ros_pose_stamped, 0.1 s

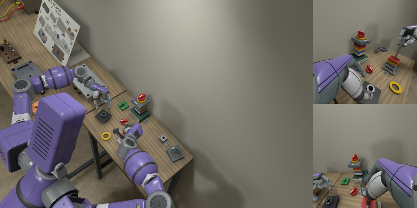R 498 42 162, 5 72 -69, 100 -6 1, 0, tips 16 36 124, 16 56 125, 7 45 62, -10 44 56. L 508 266 80, -35 -57 -75, -86 51 1, 26, tips 15 -18 125, 15 -75 125, 6 -43 74, -10 -40 66. Base. Camera 52 -519 1310, 45 40 -80, 75 -66 9
right_pose: {position: {x: 0.4976, y: 0.0416, z: 0.1623}, orientation: {x: -0.669, y: -0.632, z: -0.288, w: 0.265}}
right_gripper: {position: 0.0000}
right_thumb: {thumb_x: 0.0157, thumb_y: 0.0362, thumb_z: 0.1235}
right_index: {index_x: 0.0163, index_y: 0.0562, index_z: 0.1254}
right_middle: {middle_x: 0.0067, middle_y: 0.0449, middle_z: 0.0625}
right_ring: {ring_x: -0.0099, ring_y: 0.0435, ring_z: 0.0559}
left_pose: {position: {x: 0.5076, y: 0.2662, z: 0.0799}, orientation: {x: 0.464, y: -0.811, z: 0.172, w: 0.313}}
left_gripper: {position: 0.0259}
left_thumb: {thumb_x: 0.0152, thumb_y: -0.0183, thumb_z: 0.1246}
left_index: {index_x: 0.0152, index_y: -0.0751, index_z: 0.1255}
left_middle: {middle_x: 0.0063, middle_y: -0.0434, middle_z: 0.0738}
left_ring: {ring_x: -0.0101, ring_y: -0.0403, ring_z: 0.0657}
base: {forward: 0.0000, left: 0.0000, turn_left: 0.000}

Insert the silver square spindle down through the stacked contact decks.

right_pose: {position: {x: 0.4978, y: 0.0413, z: 0.1459}, orientation: {x: -0.669, y: -0.632, z: -0.288, w: 0.265}}
right_gripper: {position: 0.0001}
right_thumb: {thumb_x: 0.0163, thumb_y: 0.0457, thumb_z: 0.1205}
right_index: {index_x: 0.0179, index_y: 0.0463, index_z: 0.1212}
right_middle: {middle_x: 0.0066, middle_y: 0.0449, middle_z: 0.0632}
right_ring: {ring_x: -0.0099, ring_y: 0.0436, ring_z: 0.0560}
left_pose: {position: {x: 0.5075, y: 0.2662, z: 0.0802}, orientation: {x: 0.464, y: -0.811, z: 0.172, w: 0.313}}
left_gripper: {position: 0.0263}
left_thumb: {thumb_x: 0.0151, thumb_y: -0.0185, thumb_z: 0.1246}
left_index: {index_x: 0.0151, index_y: -0.0746, index_z: 0.1255}
left_middle: {middle_x: 0.0063, middle_y: -0.0435, middle_z: 0.0740}
left_ring: {ring_x: -0.0101, ring_y: -0.0403, ring_z: 0.0658}
base: {forward: -0.0002, left: 0.0001, turn_left: 0.000}
